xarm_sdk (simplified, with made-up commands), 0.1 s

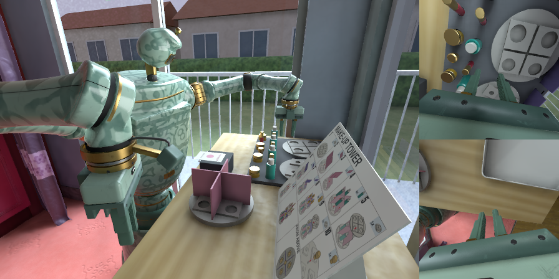R 531 -400 211, 0 0 -100, 68 -73 0, 17. L 501 408 119, 0 0 -100, 89 46 0, 37. Base. Camera 807 -530 469, -58 73 -37, 79 61 -4
right.set_servo_cartesian([531.4, -399.7, 211.3, -179.9, 0.2, 42.8])
right.set_gripper_position(131)
left.set_servo_cartesian([500.8, 408.3, 118.6, -179.9, 0.1, 117.5])
left.set_gripper_position(286)
base.move(0.0, 0.0, 0.0)

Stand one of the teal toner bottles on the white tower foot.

right.set_servo_cartesian([531.9, -399.0, 211.3, -179.9, 0.2, 42.8])
left.set_servo_cartesian([501.2, 408.8, 118.0, -179.9, 0.1, 117.5])
base.move(4.5, -32.4, 5.3)
